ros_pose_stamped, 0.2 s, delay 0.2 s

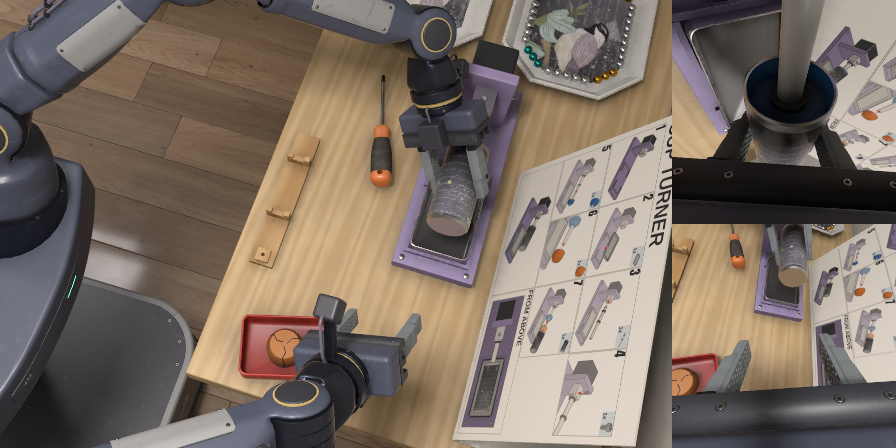R 616 81 1045, 20 74 -64, 92 8 38, 68. L 667 330 946, 45 -53 -71, 84 -2 55, 56. Camera 630 -199 1948, -10 39 -92, 96 29 2
right_pose: {position: {x: 0.6163, y: 0.0809, z: 1.0446}, orientation: {x: -0.557, y: -0.715, z: -0.390, w: 0.162}}
right_gripper: {position: 0.0682}
left_pose: {position: {x: 0.6671, y: 0.3303, z: 0.9464}, orientation: {x: 0.715, y: 0.588, z: 0.007, w: 0.378}}
left_gripper: {position: 0.0564}

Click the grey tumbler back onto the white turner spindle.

right_pose: {position: {x: 0.6161, y: 0.0827, z: 1.0448}, orientation: {x: -0.557, y: -0.715, z: -0.390, w: 0.162}}
left_pose: {position: {x: 0.6666, y: 0.3258, z: 0.9470}, orientation: {x: 0.714, y: 0.589, z: 0.006, w: 0.378}}
left_gripper: {position: 0.0467}
